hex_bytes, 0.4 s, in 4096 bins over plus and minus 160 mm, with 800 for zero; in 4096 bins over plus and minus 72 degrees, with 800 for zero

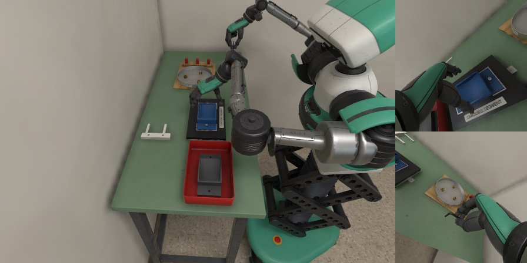R 171 521 1128, -1 100 0, -100 -1 7, 0, tips 16 39 124, 25 54 126, 7 53 125, -10 43 56, -22 41 51. L 28 596 767, 1 100 -4, 100 -1 -8, 96, tips 15 10 124, 21 -102 125, 4 -104 125, -12 -104 121, -28 -102 104. Base. Camera 695, -1 71 71, 100 2 0

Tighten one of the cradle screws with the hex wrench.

800800800800800800FFF80080080080080080080080080080080080080080080077D80C5F5800800800000800800800800800800800800800800800800800800800800800800
